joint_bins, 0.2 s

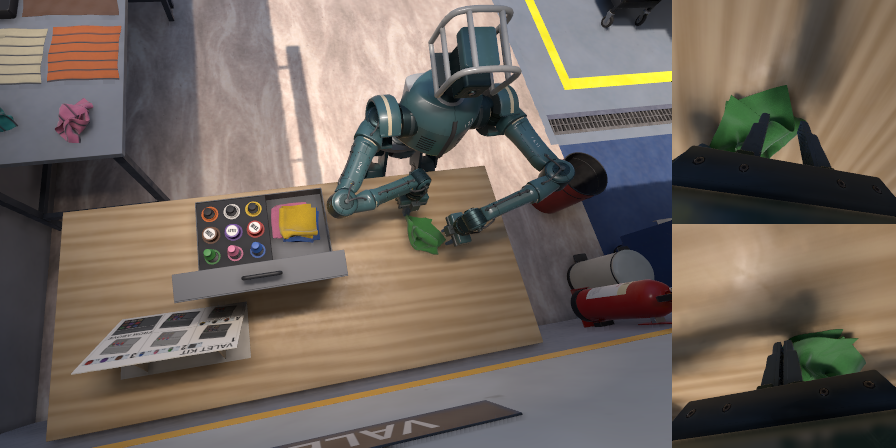R joints 84 37 -101 141 63 -88 106, 296 -108 50, 23 0 -97, 0 100 0, 2. L joints 100 16 -106 96 100 -75 -11, 428 9 89, -1 -1 -100, 100 2 -1, 40. Torso joints 363. Base. Camera 678 -597 1287, -29 16 -94, 20 98 10

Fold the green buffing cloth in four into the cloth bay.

128 128 128 128 128 128 128 7 128 133 126 133 126 129 154 93 128 128 128 128
